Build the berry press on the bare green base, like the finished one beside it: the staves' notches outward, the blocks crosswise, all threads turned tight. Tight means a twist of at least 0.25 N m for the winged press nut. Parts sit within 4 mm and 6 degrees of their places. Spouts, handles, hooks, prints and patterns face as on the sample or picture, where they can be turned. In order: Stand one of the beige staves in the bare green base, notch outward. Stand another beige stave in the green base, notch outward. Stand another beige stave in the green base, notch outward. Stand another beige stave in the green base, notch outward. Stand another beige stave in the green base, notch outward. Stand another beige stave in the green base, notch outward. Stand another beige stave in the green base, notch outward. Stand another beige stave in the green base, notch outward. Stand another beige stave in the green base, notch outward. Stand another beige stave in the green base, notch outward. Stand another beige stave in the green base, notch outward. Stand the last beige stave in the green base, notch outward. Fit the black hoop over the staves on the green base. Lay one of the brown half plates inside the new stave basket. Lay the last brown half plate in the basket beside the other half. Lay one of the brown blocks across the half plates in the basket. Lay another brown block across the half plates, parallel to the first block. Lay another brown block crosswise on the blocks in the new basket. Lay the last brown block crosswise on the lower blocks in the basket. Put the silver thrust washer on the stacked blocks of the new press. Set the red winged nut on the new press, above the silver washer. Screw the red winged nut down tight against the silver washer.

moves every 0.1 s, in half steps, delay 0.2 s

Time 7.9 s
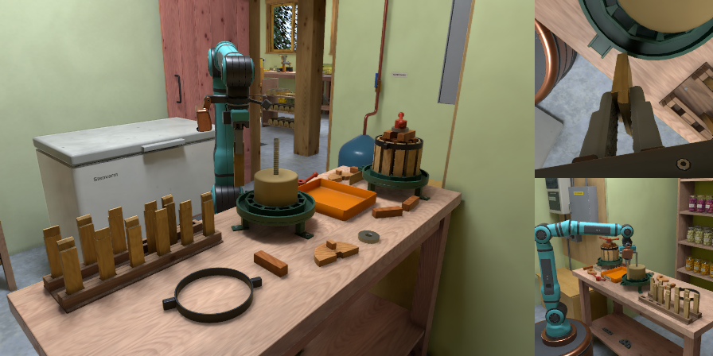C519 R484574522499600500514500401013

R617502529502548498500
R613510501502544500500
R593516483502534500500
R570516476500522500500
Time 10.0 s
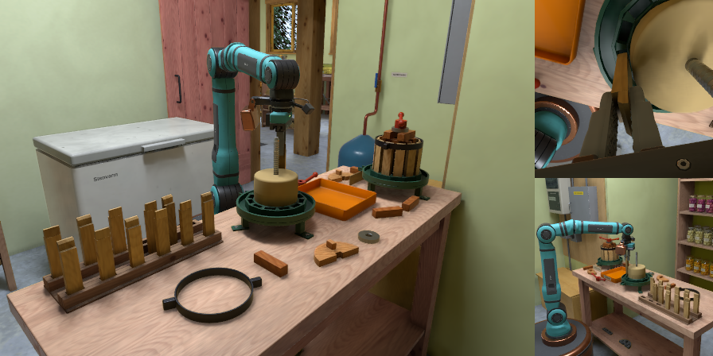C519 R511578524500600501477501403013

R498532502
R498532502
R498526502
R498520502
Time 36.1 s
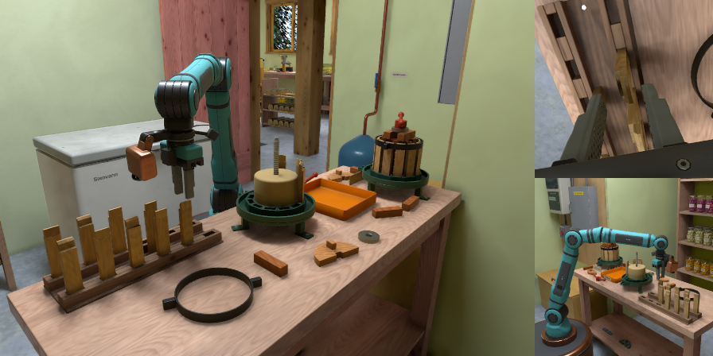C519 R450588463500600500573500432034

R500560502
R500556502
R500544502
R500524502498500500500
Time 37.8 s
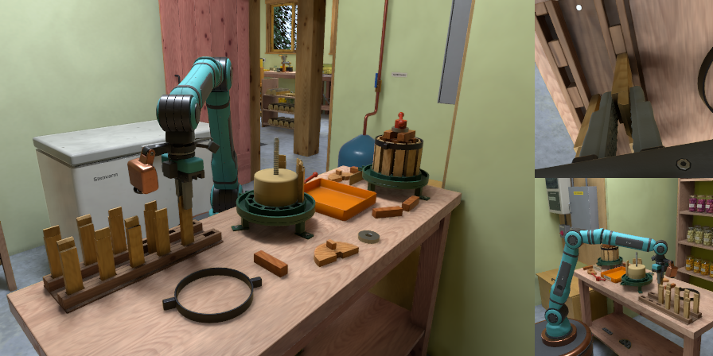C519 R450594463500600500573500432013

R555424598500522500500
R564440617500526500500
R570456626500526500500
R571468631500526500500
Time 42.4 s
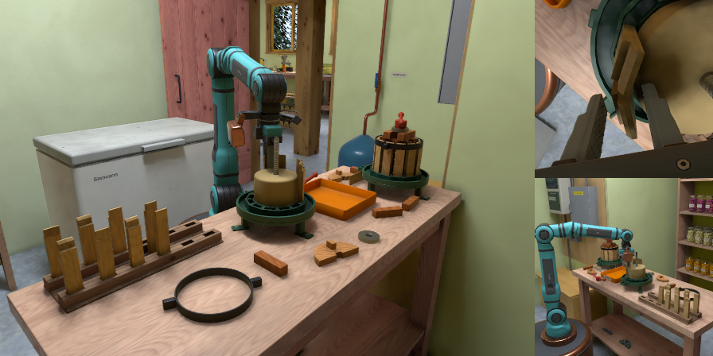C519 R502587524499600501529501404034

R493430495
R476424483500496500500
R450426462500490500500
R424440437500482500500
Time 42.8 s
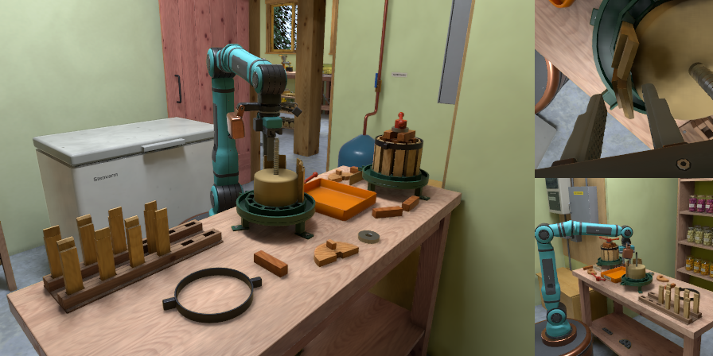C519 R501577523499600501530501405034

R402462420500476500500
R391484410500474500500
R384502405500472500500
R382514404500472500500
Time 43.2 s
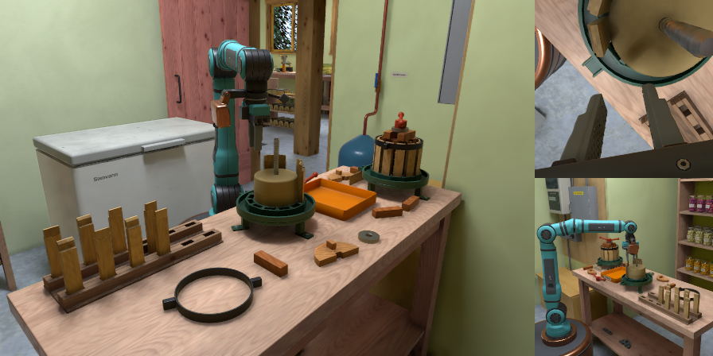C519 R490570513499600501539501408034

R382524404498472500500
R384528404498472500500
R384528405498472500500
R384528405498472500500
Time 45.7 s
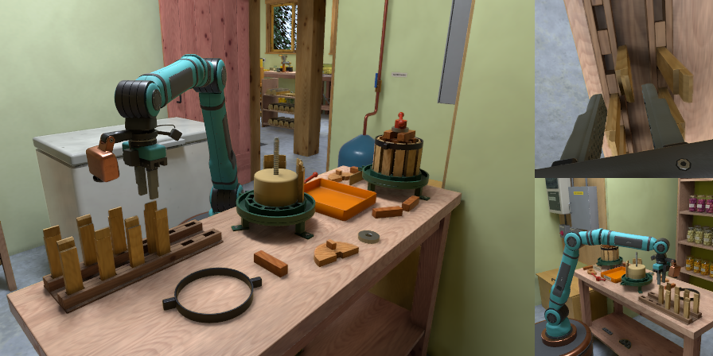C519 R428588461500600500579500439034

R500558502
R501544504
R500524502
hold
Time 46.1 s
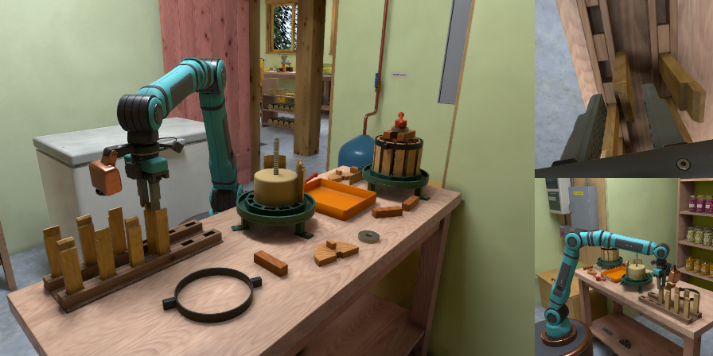C519 R429598461500600500579500439034

hold
R500498502500500500466
hold
hold
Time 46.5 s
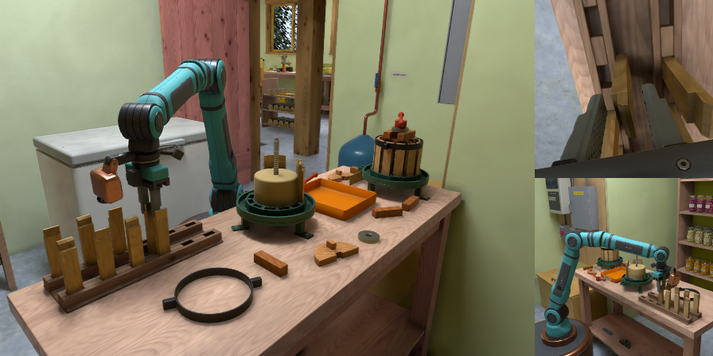C519 R429600461500600500579500439034

hold
R500494502
R500480502
R500464502
R503440503
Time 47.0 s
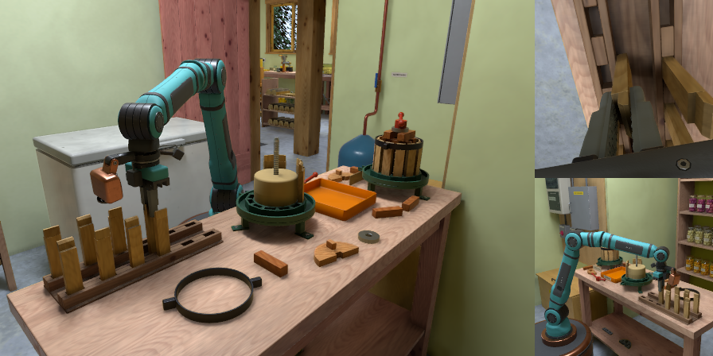C519 R429600461500600500579500439013

R508426506
R526416523
R547416543500502500500
R570426564
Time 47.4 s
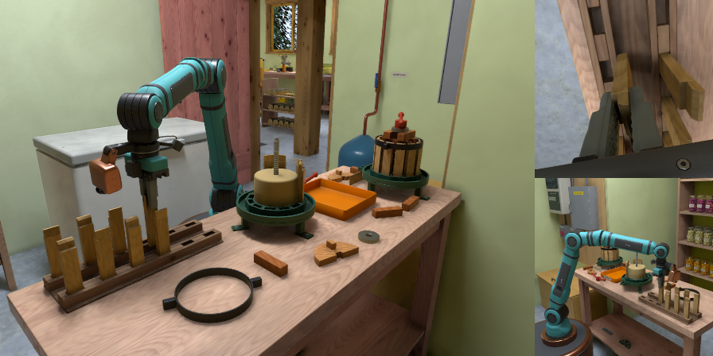C519 R429591462500600500579500439013

R584438579500504500500
R594452589
R598462597500504500500
R598470599500504500500
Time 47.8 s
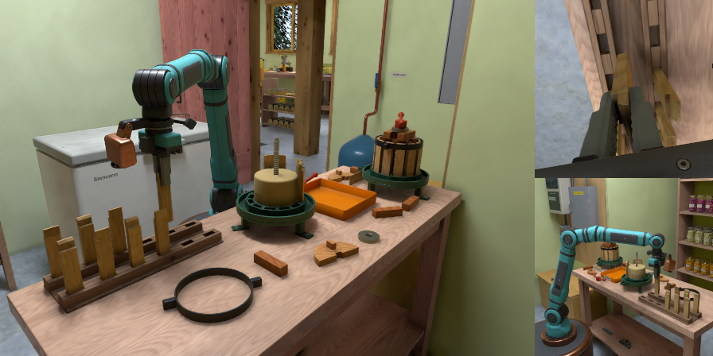C519 R440580471500600500578500437013

R599476600500504500500
R599480600502504500500
R601486600502504500500
R603490600502504500500
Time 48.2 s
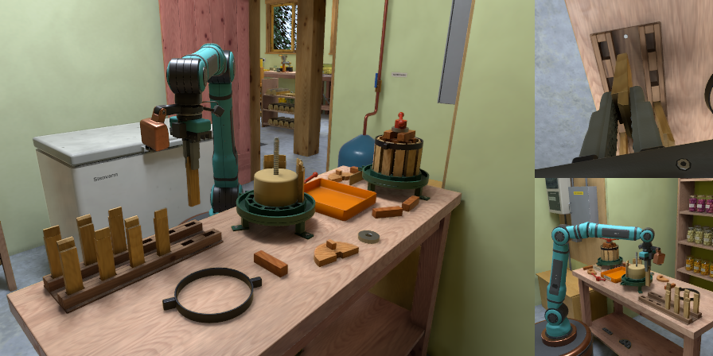C519 R456575487499600500577500436013

R603492600500504500500
R604496597500504500500
R605500593500504500500
R603508583502504500500
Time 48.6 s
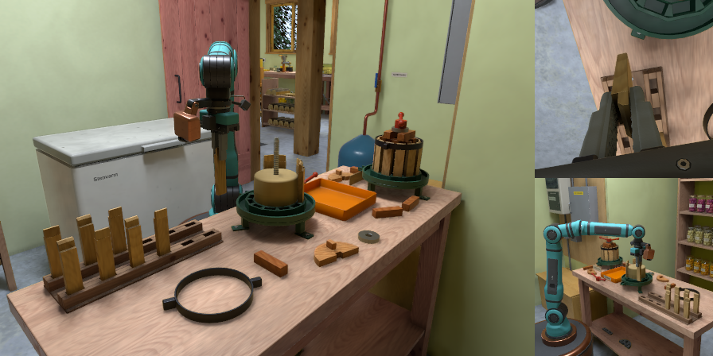C519 R472574503499600500575501434013

R597512572502504498500
R578516552
R556514537
R531510520
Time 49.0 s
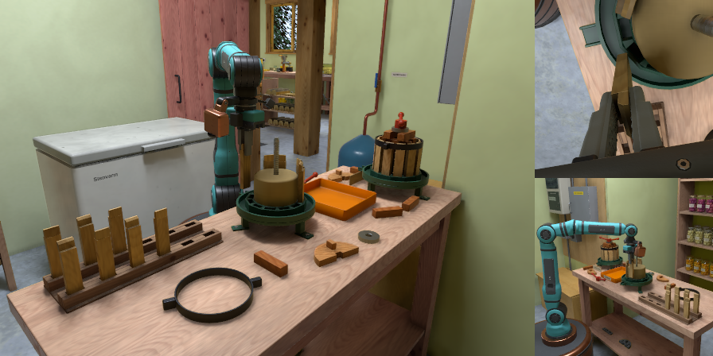C519 R489575516499600500574501432013

hold
R505500505500500500500
hold
hold
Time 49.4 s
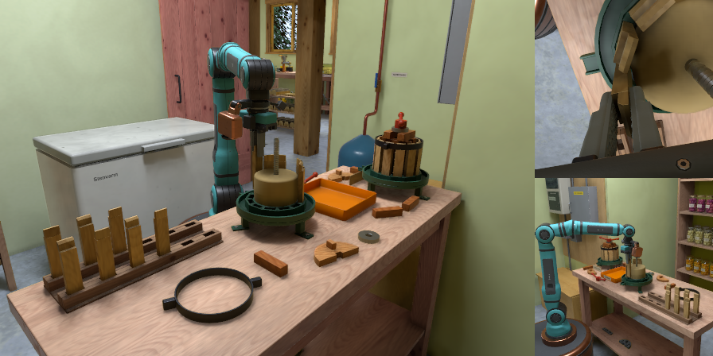C519 R494577519499600501573501432013

hold
hold
R498498500
R496498501
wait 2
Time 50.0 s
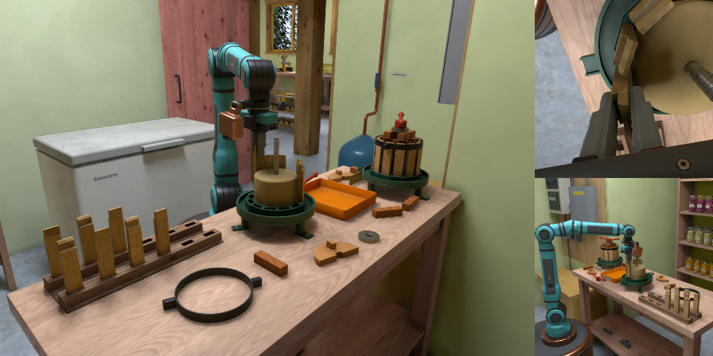C519 R494577519499600501573501432013

hold
R498506502
R498516502500502500500
R498526502
R498532502
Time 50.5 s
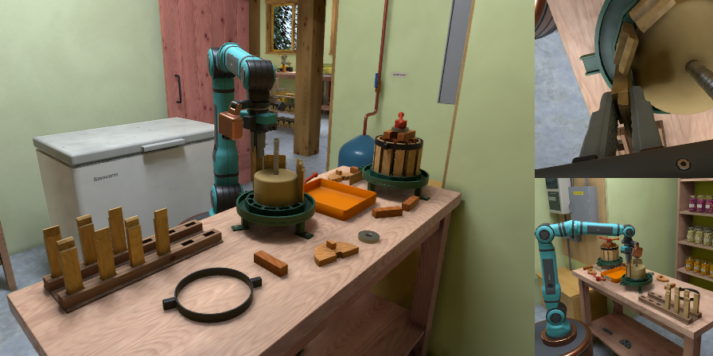C519 R494578519499600501573501432013

R498534502
R499532504
R498526502
R498518502
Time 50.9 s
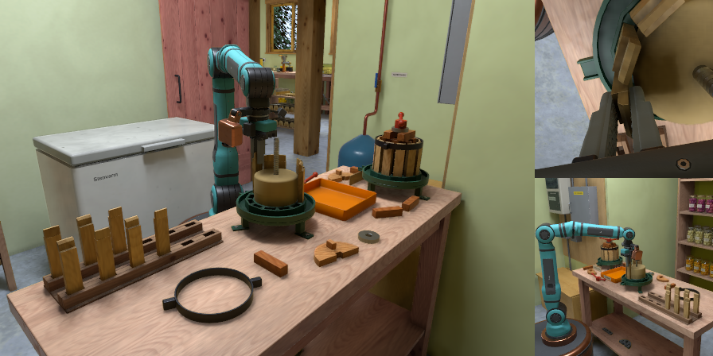C519 R494584519499600501573501431013

R498510502
R500504502
hold
hold
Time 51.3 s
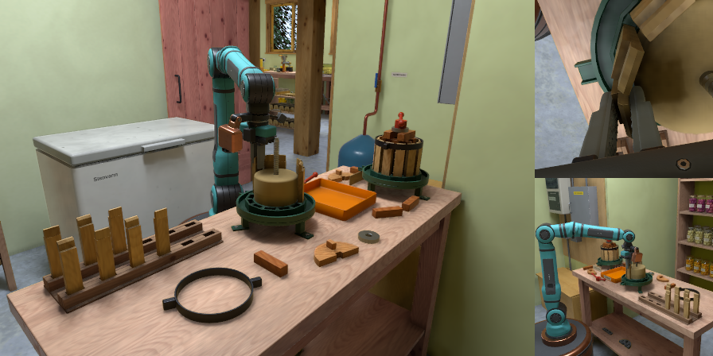C519 R494587519499600501573501431013

R498500502500500500521
hold
hold
hold
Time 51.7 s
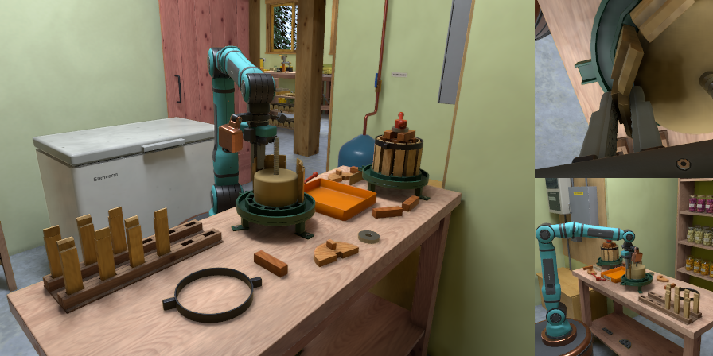C519 R494587519499600501573501431023

R500488500
R500470500
R498448500
R495426497
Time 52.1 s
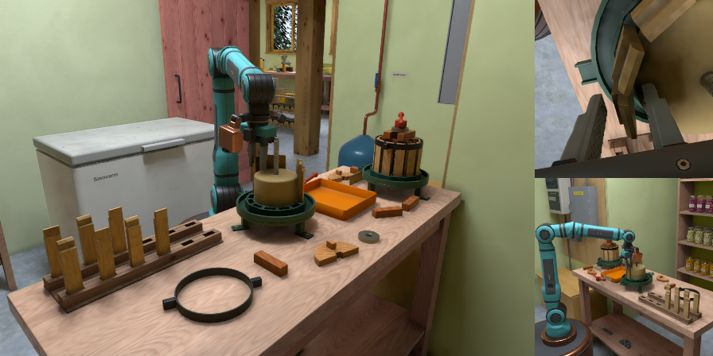C519 R494586519499600501573501431034

R481418482
R461420454
R436434424
R418452402
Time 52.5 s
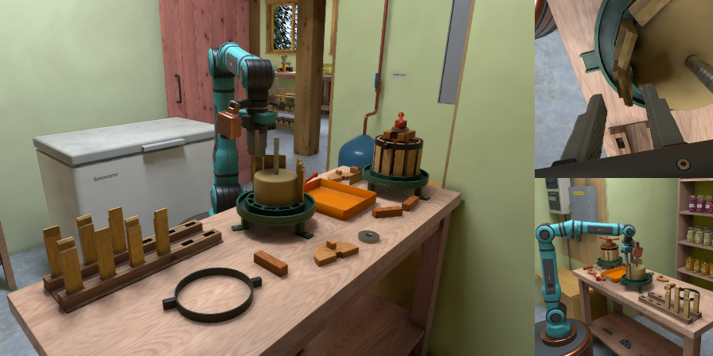C519 R492574516499600501573501431034

R408470392
R404488385
R401500383498498500500
R401508383
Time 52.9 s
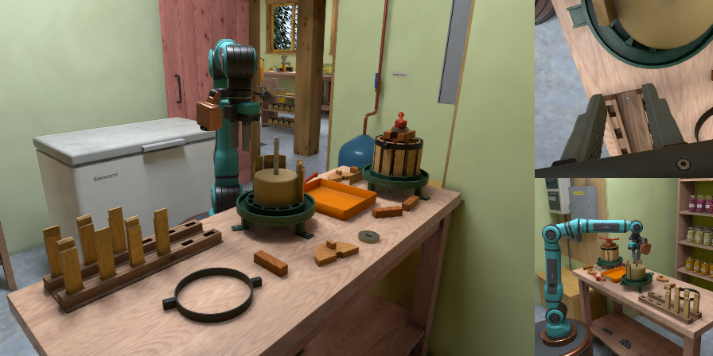C519 R478568499499600501573501431034

R402516385
R402522385
R404530385
R404536386
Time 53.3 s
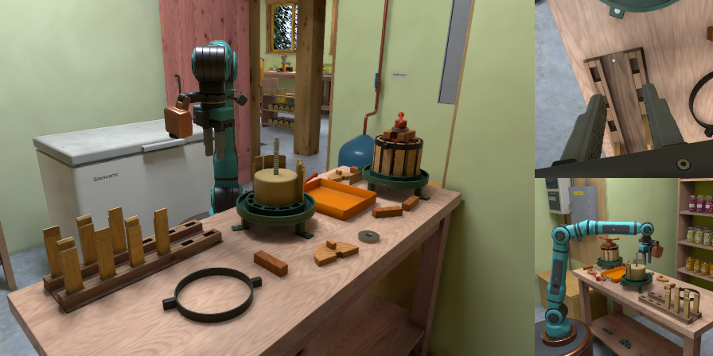C519 R463570480499600500573501432034

R407542388
R408550392
R416562402
R430576418498500498500
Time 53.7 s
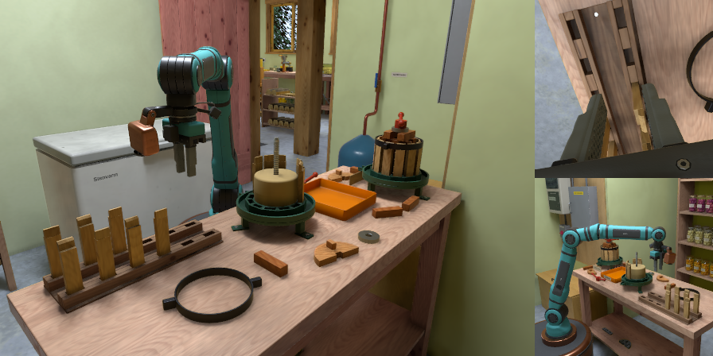C519 R449576464499600500573501432034

R450584442
R472588467
R489580486
R498568498
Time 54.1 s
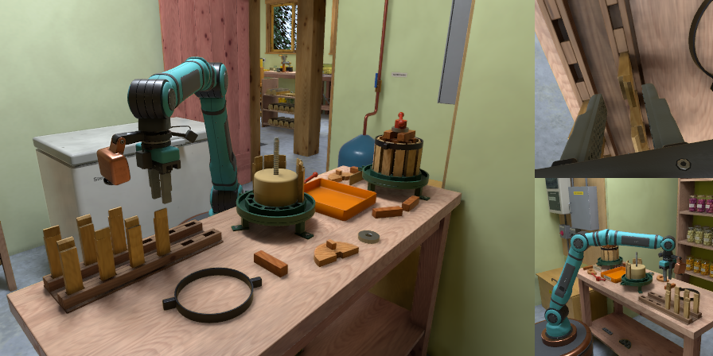C519 R438590450500600500573500432034

R500548502
R500528502
hold
hold
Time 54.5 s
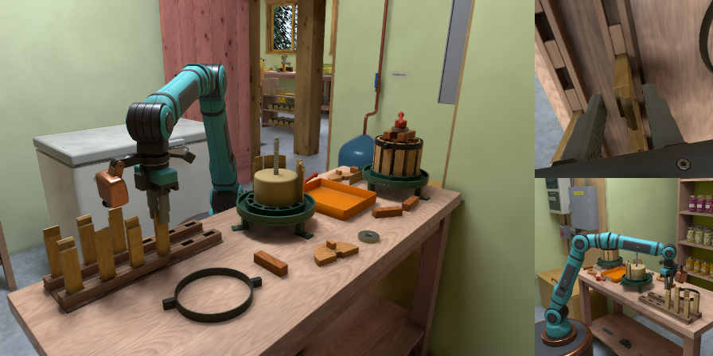C519 R437599450500600500573500432034

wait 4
R502498502
hold
hold
R500496502500500500466
R500496502
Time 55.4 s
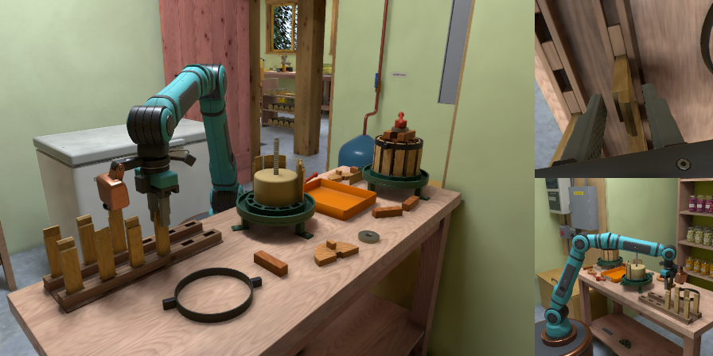C519 R438600450500600500573500432034

hold
hold
R500488502
R500472502
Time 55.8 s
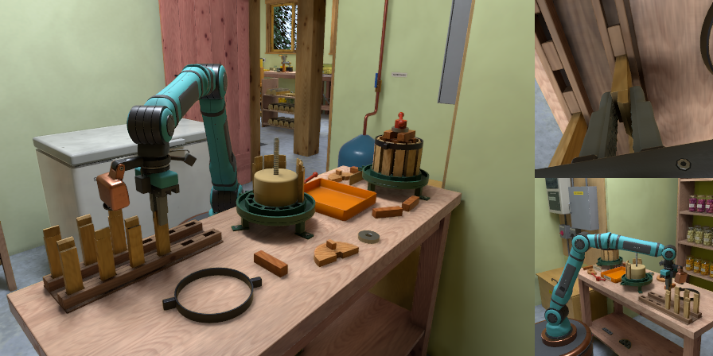C519 R438600450500600500573500432013

R503446503
R504424507500502500500
R516406523500508500500
R532398548500518500500
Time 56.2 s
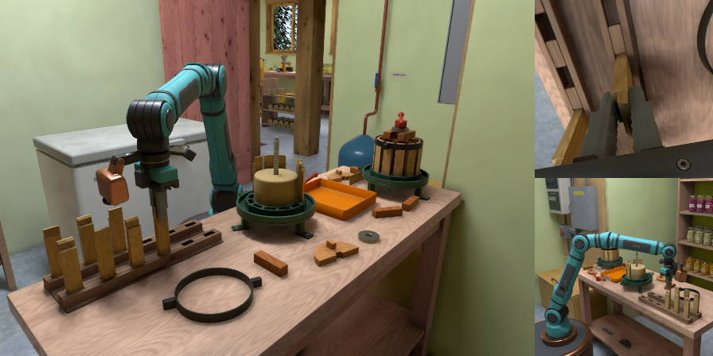C519 R438595450500600500573500432013

R551398572500530500500
R564404592500538500500
R574412600500542500500
R579420605502544500500
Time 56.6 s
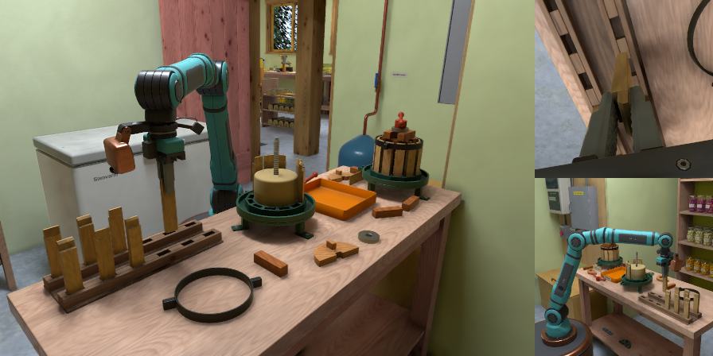C519 R443580457500600499566500424013

R582424606502544500500
R586430608502544500500
R588432607502544500500
R594436606502544500500
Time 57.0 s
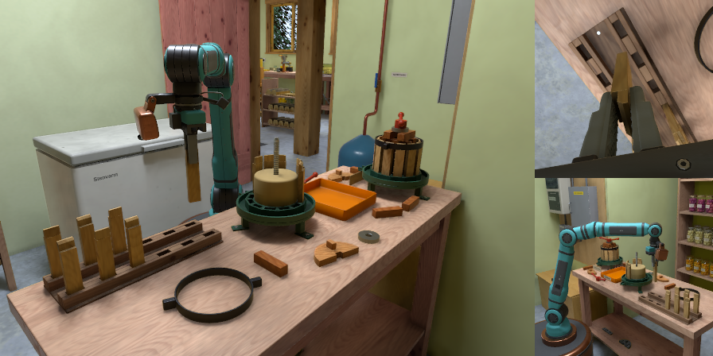C519 R456567474500600500545500411013

R595438603502544498500
R599440600500546498500
R602442598500546498500
R608446596502544500500
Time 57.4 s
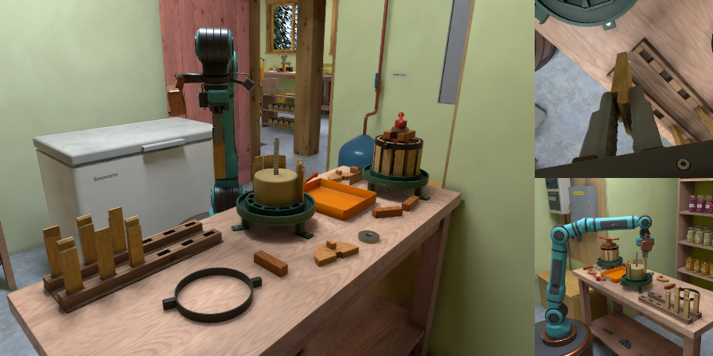C519 R472556492500600500518500402013

R612450593502544500500
R615454591502544500500
R619462588502544500500
R624468584502544498500
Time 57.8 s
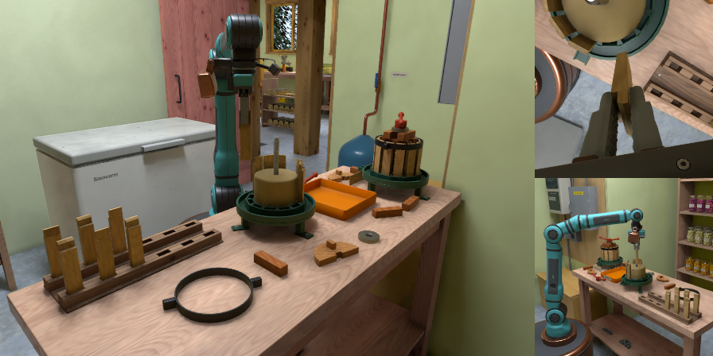C519 R490548507499600500493500400013

R629480579502544498500
R632494574502544498500
R625518562500544498500
R609548545500542500500
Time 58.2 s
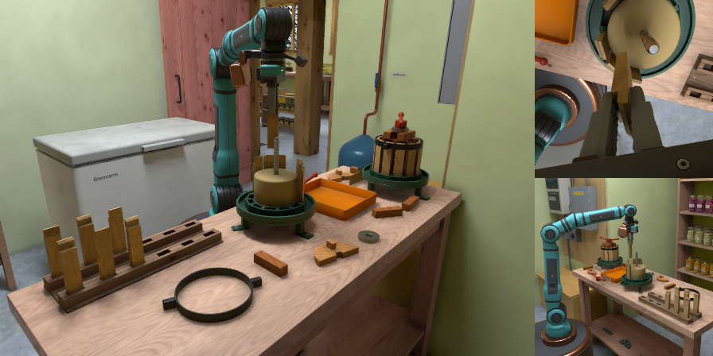C519 R510544520500600501469500405013

R577580523502540500500
R543610500502540498500
R509626484502540498500
R484626475500538498500
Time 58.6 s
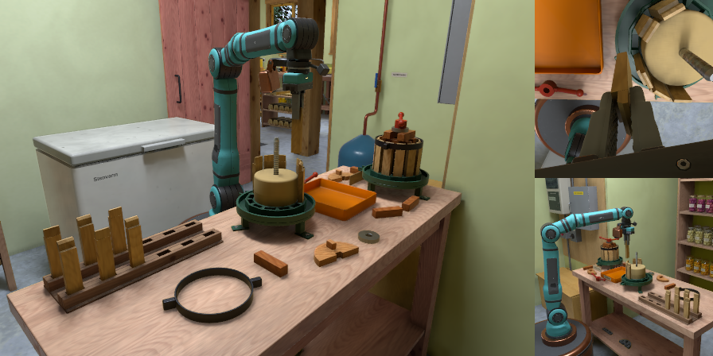C519 R525555525500600501448501415013

R471608474500530500500
R470582478
R476552485500510500500
R486526493
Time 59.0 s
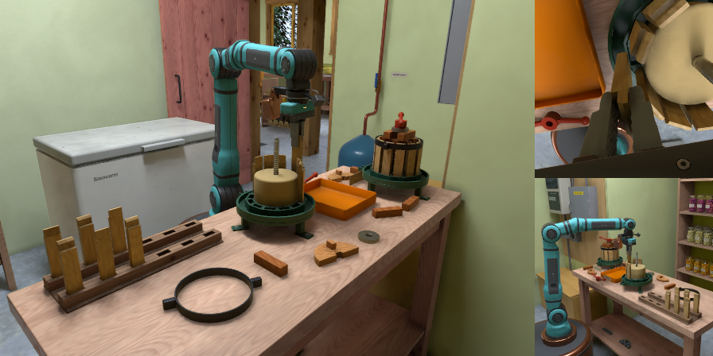C519 R522574521501600501433501426013

hold
hold
hold
hold
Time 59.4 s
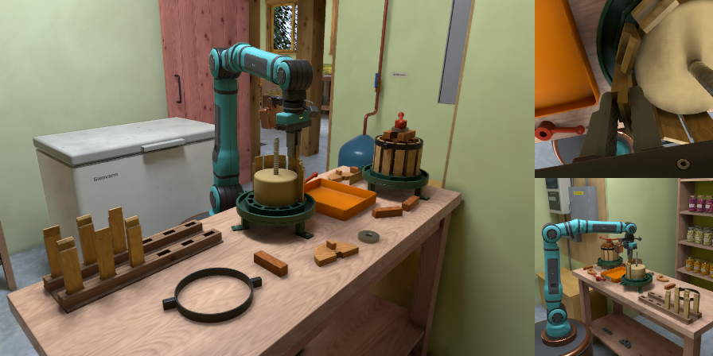C519 R521577520501600501432501427013

hold
R497496503
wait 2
R497506503
R495516503
R495526503
R496530501
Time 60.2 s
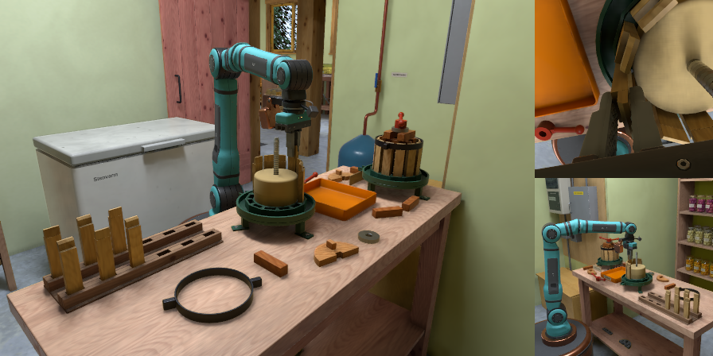C519 R520578520501600501432501427013

R498532502
R498532502
R498526502
R498518502
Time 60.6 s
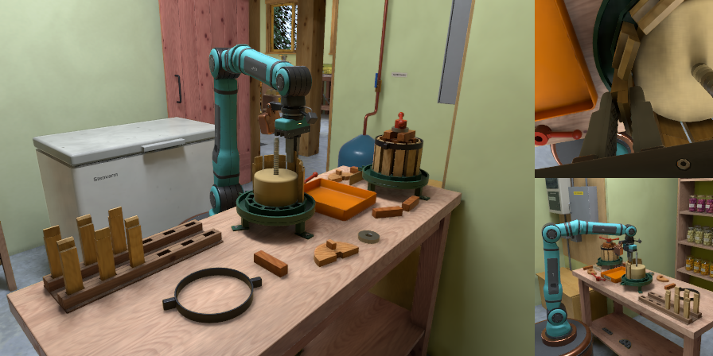C519 R520583520501600501432501427013

R498510502
hold
hold
R498500500500500500521
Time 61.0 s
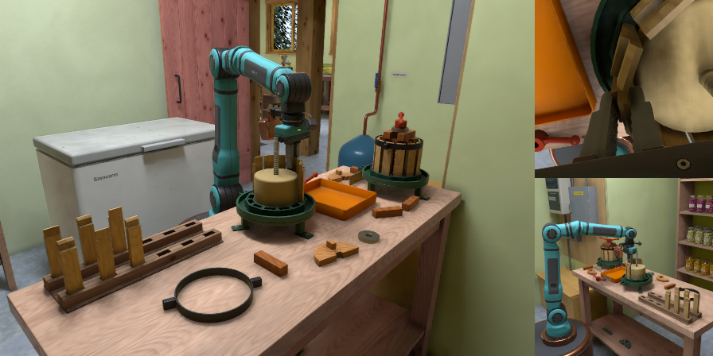C519 R520586520501600501432501427013

hold
hold
hold
R498494502
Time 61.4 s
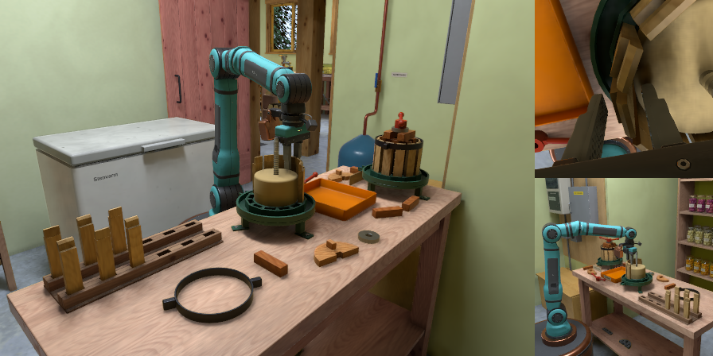C519 R520587520500600501432501427034

R498480502
R498460502
R495436503
R487420507500496500500
R461410509500486500500
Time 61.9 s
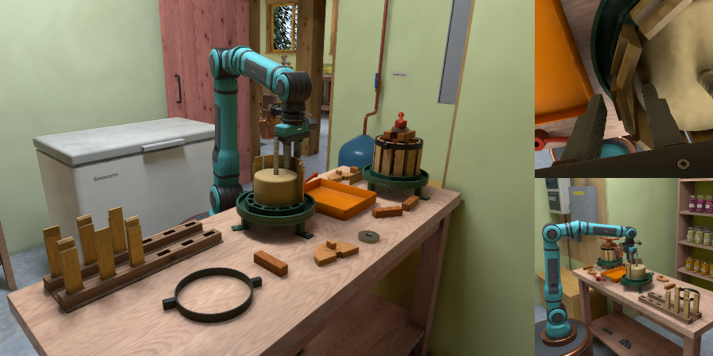C519 R520583520500600501432501427034

R432410507500474500500
R402424492498462500500
R382442469498456500500
R376464444498452500500
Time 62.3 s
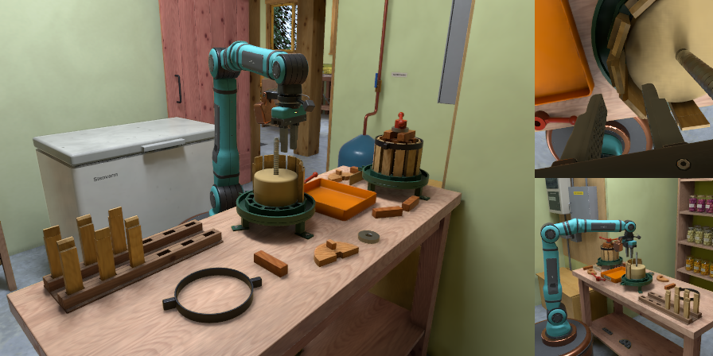C519 R515572521500600501436501423034

R377478428500450500500
R383490412500450500500
R388500405498450500500
R392506397498450500500
